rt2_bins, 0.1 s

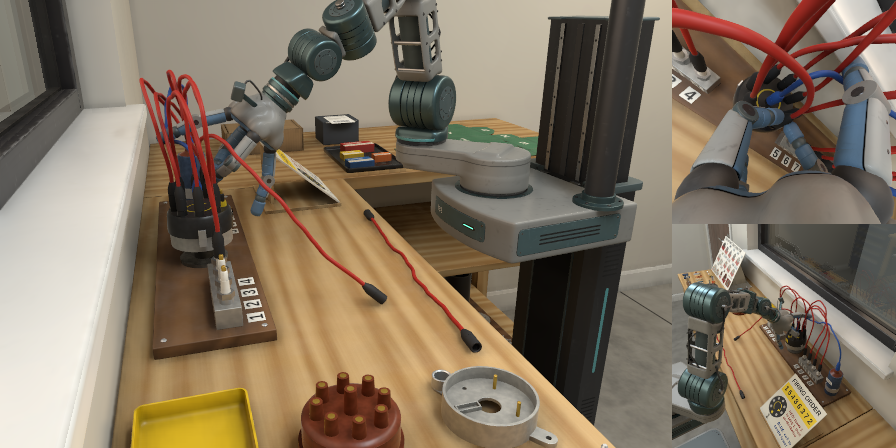R 632 14 1017, 70 -5 -72, -8 -100 -1, 6, tips 0 -13 156, 100 0 155, 0 12 155, -97 0 156. Base. Camera 755 963 1283, -32 -88 -36, -94 34 -2

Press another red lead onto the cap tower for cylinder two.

0 127 128 128 128 113 129 255 128 128 128 128 128 128 128 128 128 128 128 128 128 128 128
